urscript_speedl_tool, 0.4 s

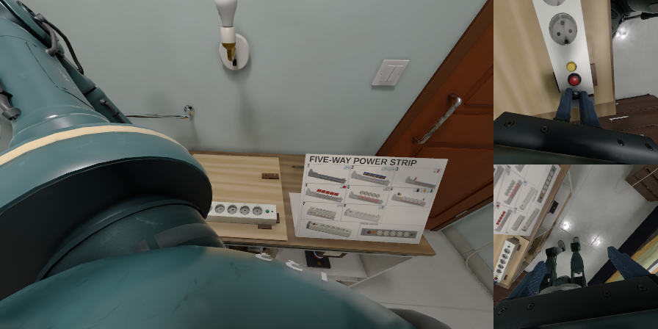R 381 164 4, 0 100 0, 68 0 -73, 110. L -244 526 329, 0 100 0, -48 0 -88, 15. Base. Head 47 45. Camera 601, 0 70 71, 100 0 0

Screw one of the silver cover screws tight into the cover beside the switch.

speedl(in_tool([0.000, 0.000, 0.000, 0.00, 0.00, 0.00]), a=5) # right
rq_move(0) # right
speedl(in_tool([0.005, 0.015, 0.000, 0.00, 0.01, -2.23]), a=5) # left
rq_move(221) # left
set_base([0.000, 0.000, 0.000])
set_head([0.00, 0.00])
